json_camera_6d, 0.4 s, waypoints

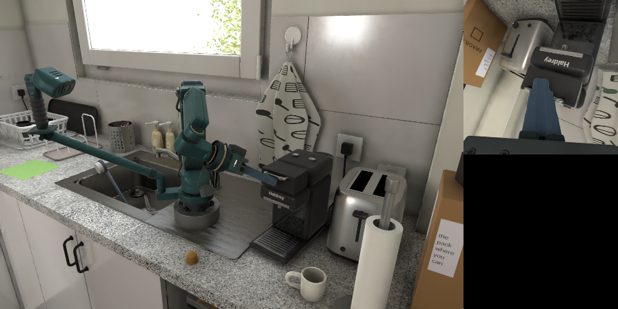R 96 65 781, 83 38 41, -42 -7 90, 0. Camera 569, 0 -93 -36
{"arm": {"position": [0.096, 0.065, 0.781], "rotation": [-0.374, 0.922, -0.104, -0.421, -0.069, 0.904], "gripper": 0.000}}

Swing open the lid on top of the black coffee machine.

{"arm": {"position": [0.106, 0.020, 0.774], "rotation": [-0.498, 0.817, -0.292, -0.470, 0.029, 0.882], "gripper": 0.000}}
